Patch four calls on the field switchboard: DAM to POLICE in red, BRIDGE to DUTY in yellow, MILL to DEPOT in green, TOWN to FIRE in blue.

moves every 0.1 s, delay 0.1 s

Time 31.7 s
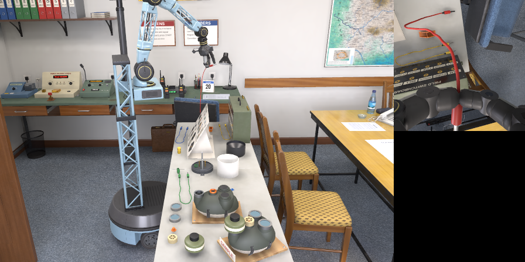C521 R520635932521597514521481596000t500488658i530594676m500508660r470595676e430500873

R508567506504500493500
R508567507506500491500
R506566507508500491500
R504563506509499491500
R504556504509499494500
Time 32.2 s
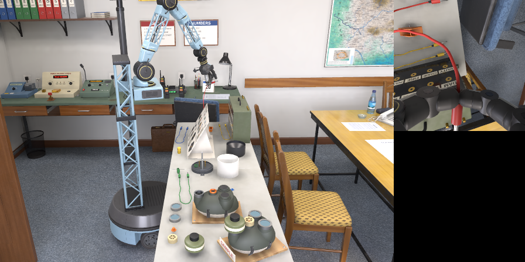C521 R524666936531593522519472594000t500488658i530594676m500508660r470595676e449507882

R504548503510498498500e551529506
R505543501511498501500e551531498
R505539501512498503500e550532489
R506534501512497504500e549532477
R506529500512497505500e547533469
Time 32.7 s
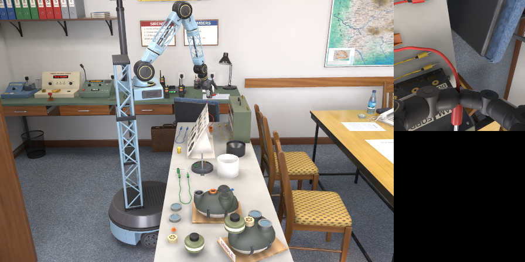C521 R526691938532587538515455588000t500488658i530594676m500508661r470595676e474522886

R507528498512497506500e544534466
R507528499512497506500e542537467
R511530500513496507500e542542467
R515531499515496508500e541547470
R519531497514496507500e536546478
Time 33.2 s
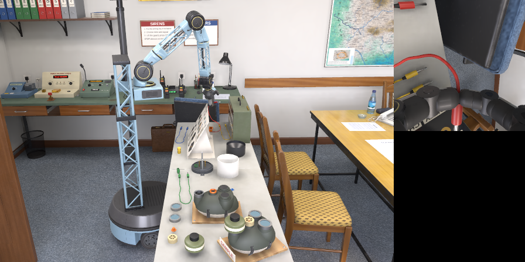C521 R530707938519578559516438577000t500488658i530594676m500508661r470595676e500545869

R520525498510497505500e527538486
R518517499e517525491
R511508499e507512495
Re502504498
hold
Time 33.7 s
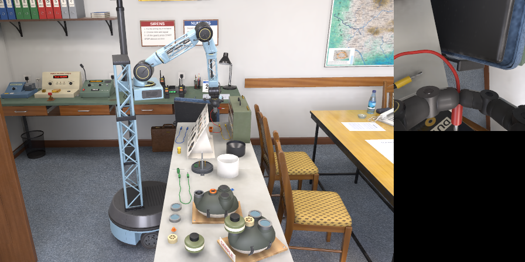C521 R537717938512572568518431570000t500488658i530594676m500508661r470595676e508556865

hold
R507499500
R513498500
R517498500
R515499501
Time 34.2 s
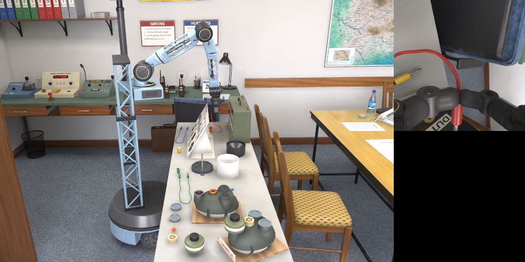C521 R540716938512572568518431570000t500488658i530594676m500508661r470595676e509556864

R512500502
R509502502
R507503502
R506503501
R504501501
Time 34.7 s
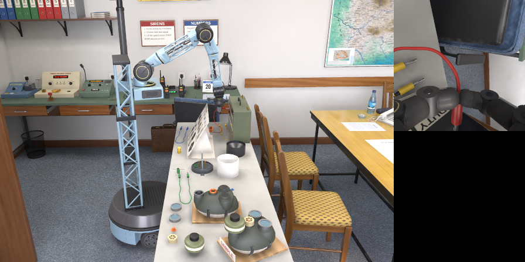C521 R546717939512572568518431570000t500488658i530594676m500508661r470595676e510558865

R503500500
hold
hold
R501499496500500494500t500519486m500470477
R500498493500499488500t500520486m500469476
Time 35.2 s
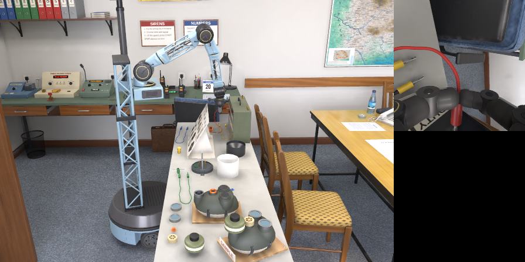C521 R547717939513572568517431570000t500488658i530594676m500508661r470595676e510559865

R500497490500499485500
R501498490499499485500t500520485
R502498489499499485500
R503497489499499485500
R507497491499500490500t500522484m500468475
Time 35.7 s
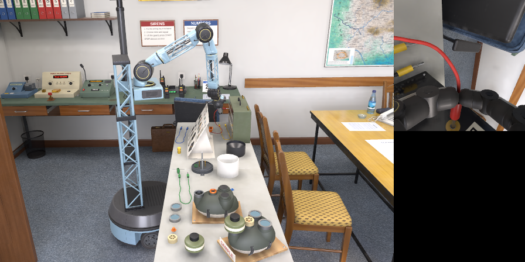C521 R547716935529566569496429570000t500487660i530594676m500508661r470595676e509558868

R510498495500501495500
R511499498500501498500
R510499498
R511498498
R512498498
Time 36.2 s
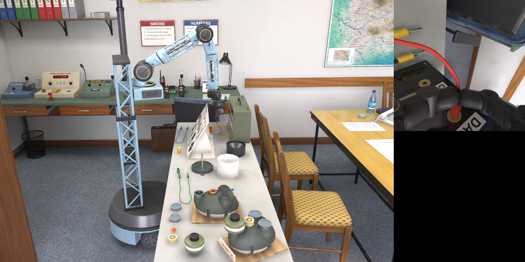C521 R551716934532566569494429571000t500487660i530594676m500508661r470595676e510559868

R513498498
R513498498
R512498499
R512498499
hold
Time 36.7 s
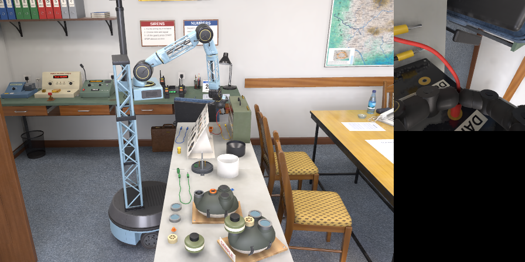C521 R552716934531566569494429571000t500487660i530594676m500509661r470595676e510559868

hold
R508499499500501500500t500520485i500503499m500471477r500503499
R504499500500500500500t500509492i500514492m500485488r500513493
R502500500500500500500t500496498i500524486m500503497r500521488
R499499499t500492499i500521486m500510499r500525483
R494495496500501500500t500491500i500516489m500511500r500518487
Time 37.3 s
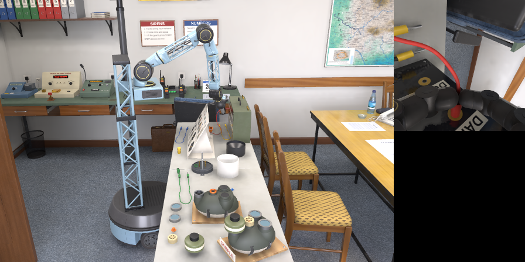C521 R552716934531566569494429571001t500486658i530613667m500510659r470611668e510559867

R485489494499501501500t500493500m500509501r500510492
R474483492496504506500t500497499i500505496m500503500
R466479492493508511500t500500499i500505496
R465482493489515517500i500505496
R468487496485520522500
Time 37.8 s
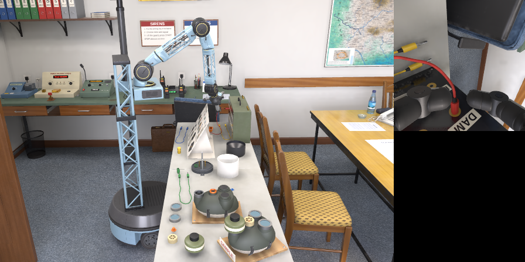C521 R541709930529573562507434575017t500479657i530622660m500519660r470624657e503549868

R471492499483526525500
R473495501483532526500
R475497502485536523500
R478499502487538520500
R479501503489539516500
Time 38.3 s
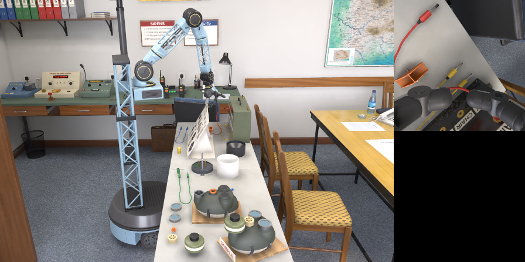C521 R527707928517595527568469566017t500479657i530625657m500519660r470624657e489534879

R481502502492542513500
R483501502494544510500
R486501501496546508500
R487502501498546506500
R488503501499546505500
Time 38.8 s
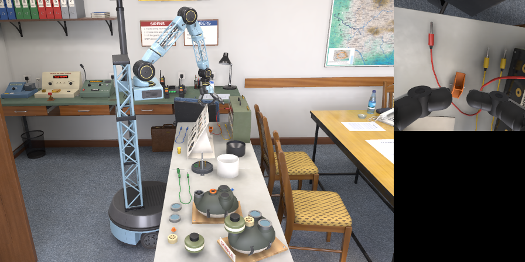C521 R518708929509599507600491499017t500479657i530625657m500519660r470624657e480531899

R488503500499546504500
R488503500499546502500
R488503500499546501500e485502526
R489503500500546501500e485502524
R490503499499546501500e483503527
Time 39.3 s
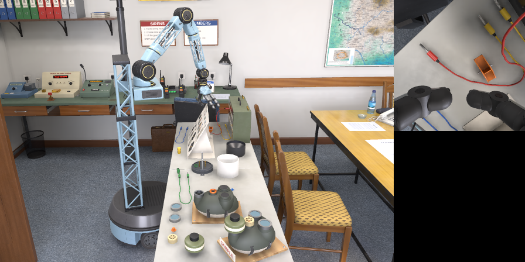C521 R511709929507600501566496425017t500479657i530625657m500519660r470624657e472531913

R489503498499546500500e481504530
R488503498498545499500e479505531
R489503495498545498500e478506532
R490503492497546498500e478508532
R490503490497546498500e479509531
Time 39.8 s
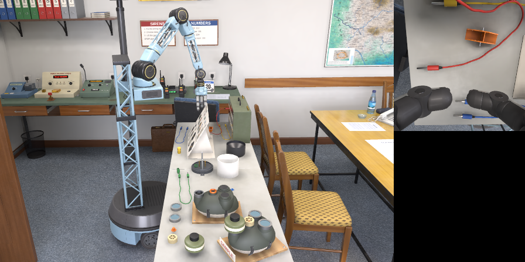C521 R506711927505600495490495401017t500479657i530625657m500519660r470624657e463533927

R490504487497545497500
R490504484497544496500
R491504484497540496500
R493502486498532497500
R496502490498521498500
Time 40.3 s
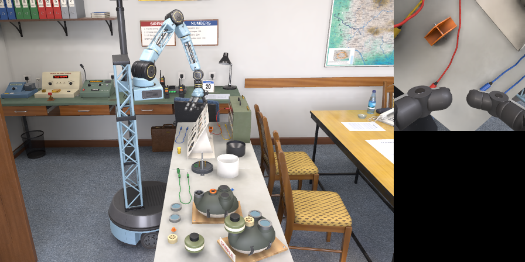C521 R501713920504599487423495437017t500479657i530625657m500519660r470624657e454538940

R498501495499510499500
hold
hold
hold
R502512510503506501500
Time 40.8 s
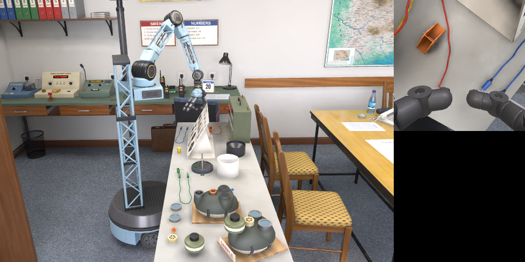C521 R500713918503599486415495448017t500479657i530625657m500519660r470624657e452540943

R503525521507514501500
R505536528510520502500
R505538531512522503500
R504533528511519503500
R504526523509515503500
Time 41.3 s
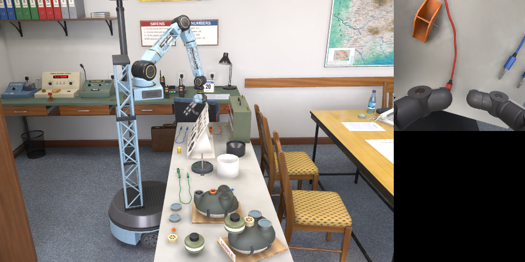C521 R501728930497600499404497474017t500479657i530625657m500519660r470624657e466548940

R502515514505509502500
hold
hold
R500499500501500500500
hold
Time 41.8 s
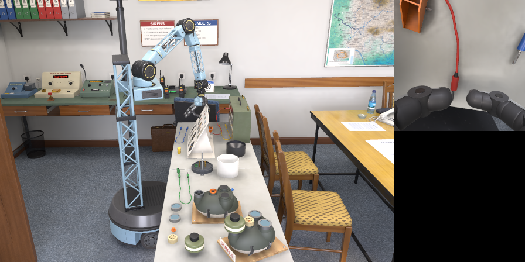C521 R502733935496600505401496484017t500479657i530625657m500519660r470624657e476553936

R500501500
R499512501500501500500
R499525501500503500500
R500535502500505500500
R501538504500506500500
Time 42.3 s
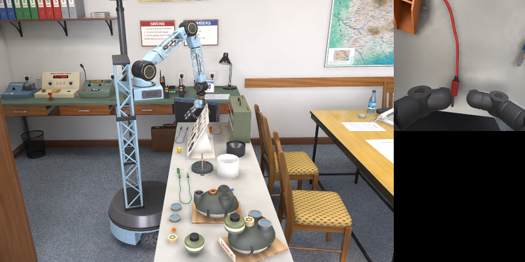C521 R502742936496600506401496488017t500479657i530625657m500519660r470624657e483560934

R500536504501506500500
R500531504501505500500
R501518501
hold
R500500501
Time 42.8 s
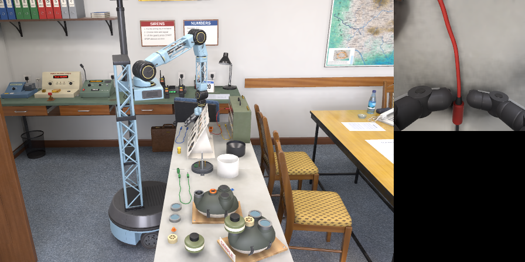C521 R502754937496600506400496495016t500479657i530625657m500519660r470624657e496571927

R500500500t500500501
hold
hold
Rt500500501
R500501500t500504500m500496500e496501507
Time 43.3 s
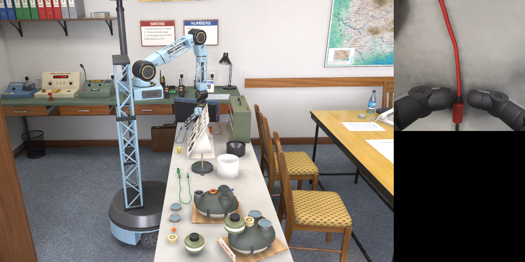C521 R502754937496600506400496495016t500480658i530625657m500519660r470624657e496571926

Re494500510
R499501500t500504500m500496500
Rt500503500m500495500
Rt500503501
Rt500503501m500495501
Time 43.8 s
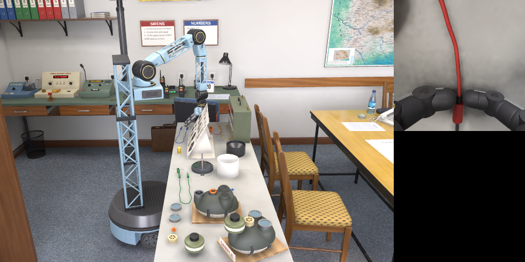C521 R502754937496600506400496495006t500484657i530625657m500513660r470624657e495571929

Rt500503500m500495500
Rt500500499m500497498
Rt500508495i500495504m500486491r500495504
Rt500514491i500493506m500477484r500493506
Rt500516490i500493506m500475482r500492506
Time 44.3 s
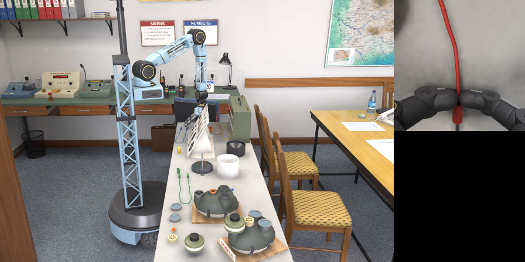C521 R502755937496600506400496495000t500487657i530621660m500509659r470621660e495571929

Rt500513492i500492506m500479486r500492506
Rt500510495i500492506m500484491r500492506e496501506
Rt500507497i500492506m500489494r500492505e493501511
Rt500505498i500492505m500492496r500492505e491501513
Rt500503499i500492505m500495498r500492505e492501512
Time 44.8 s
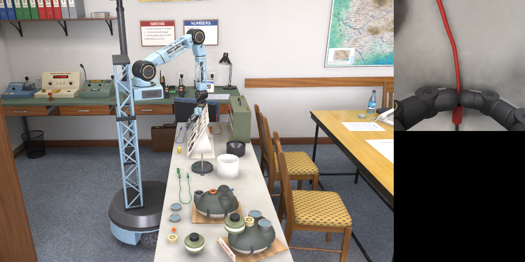C521 R502754937496600506400496495000t500487657i530614665m500509659r470610668e494571931

Rt500503499i500496502m500496498r500499501e491502513
Ri500498501r500504498e491502513
Ri500501499r500506496
Ri500502499r500506496
R502499500i500502499r500505496
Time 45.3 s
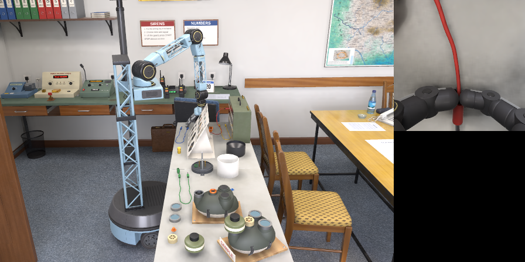C521 R502754937495600506400496495000t500487657i530614665m500510660r470613666e490571936

R502496500i500502499
R503488495
R505478489
R508465482501498498500i500499501r500499501e491467485
R510455477501496496500i500498502e487458480
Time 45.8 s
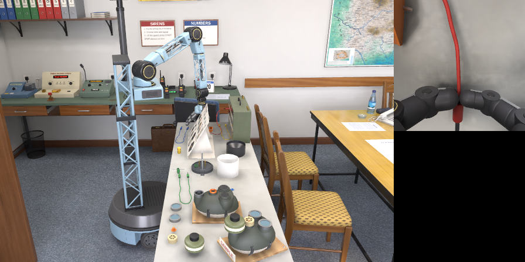C521 R504746933497600507400497494000t500487658i530616664m500510660r470616664e488563932

R510453478501493494500r500498502e479457486
R508457483501490492500i500500499e468465503
R506462488502488491500i500503497r500499500e464471511
R507459492501484490500r500500499e460471512
R509454493500479488500i500506495r500502499
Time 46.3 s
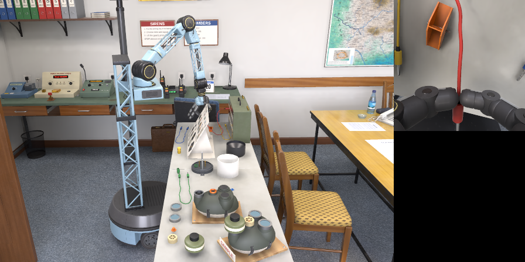C521 R508726925508599510403510478000t500487658i530613667m500510660r470613666e476547930

R509449495499475486500r500503498
R509443498497469485500i500507495
R510439501495463486500
R510441502493463488500r500501499e453461481
R509447502492466491500e460465477
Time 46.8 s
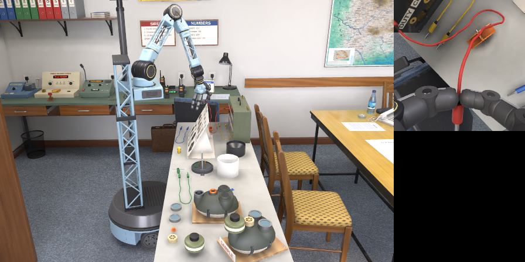C521 R514694924525596516437528428000t500487658i530619662m500510660r470616664e448524927

R507452505492469493500e465471476
R506457505493473495500e466478485
R504462503493476497500e467485492
R503464505493477498500e470487491
R499464507493478498500e470486487
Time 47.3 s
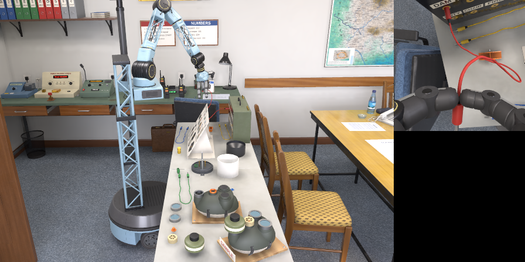C521 R516674926525595516478522405000t500487658i530620661m500510660r470617663e433514920

R491463508494478498500e466485485
R484464511494478499500e466483478
R473472514494479499500e471481468
R464482515494481499500e477481461
R470491511496487499500e486487471
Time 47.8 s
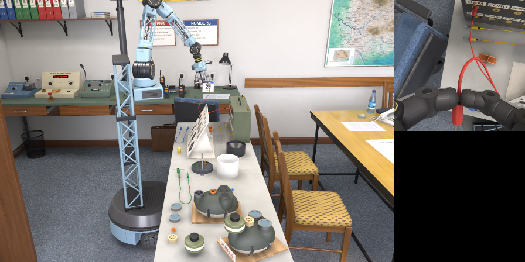C521 R505657932522596515519510402000t500487658i530620661m500510660r470617663e415504904

R486497506499494500500e495496488
Re500500499
Ri500499500
Ri500499501r500498501
Ri500497502r500498502
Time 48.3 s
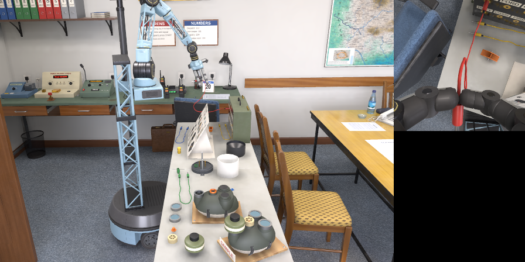C521 R502656933521597515524509403000t500487658i530619662m500510660r470616664e414503901

R499500500i500495504r500498502
R488503504497493500500i500497502r500498502
R475505507494484499500i500497502
R479510504493477498500
R494515497493473498500
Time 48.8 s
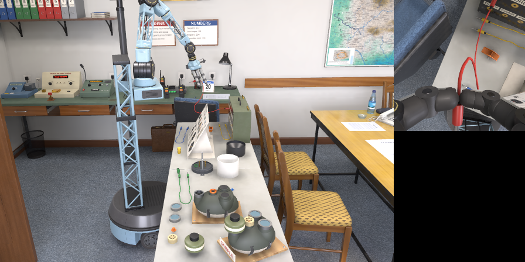C521 R495657935520597513538504408000t500487658i530614665m500510660r470614666e412502901

R508518491493472498500r500501499
R514516489493473498500i500501499
R515512488493473497500i500502499r500502498
R516511487493473497500i500502498
R518511485493473497500i500502499r500502499
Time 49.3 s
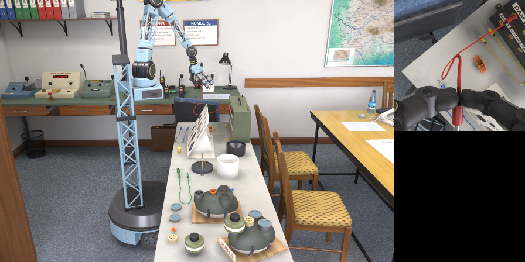C521 R501666930520598509580489441000t500487658i530616664m500510660r470615664e423505903

R519511485494473497500i500501499r500502499
R518510485494472498500
R519510483493471498500
R520511483493471497500
R520511483493471497500
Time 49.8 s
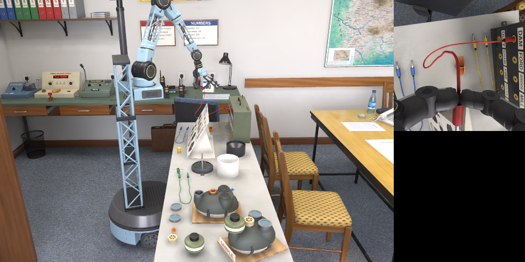C521 R510671923520598507597481484000t500487658i530616664m500510660r470617663e434506901

R520511482493470498500
R521513481492468499500
R522515480492467499500
R523517478491466500500
R524519475491465501500
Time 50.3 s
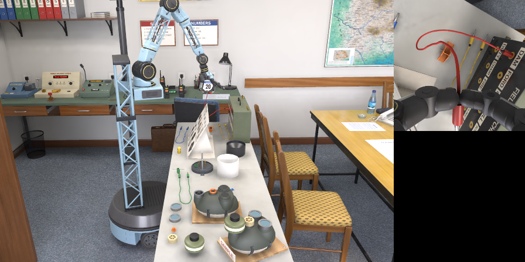C521 R521678913520598505589480542000t500487658i530617664m500510660r470617663e449510896

R525525473490463503500
R526533469489462505500
R523539469490466506500
R518541473492472506500
R511543477494479506500
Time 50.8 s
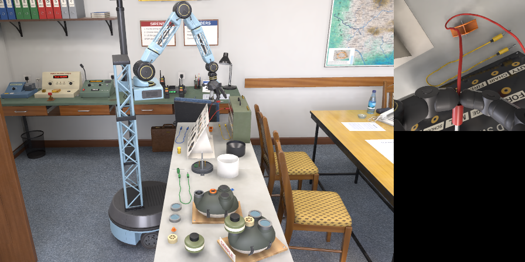C521 R534694898511599497546498589000t500487658i530617663m500510660r470617663e471521891

R507545480495485506500e539535504
R505548484496489505500
R503552488497492505500
R503554491500495505500
R504554493503497505500m500495497
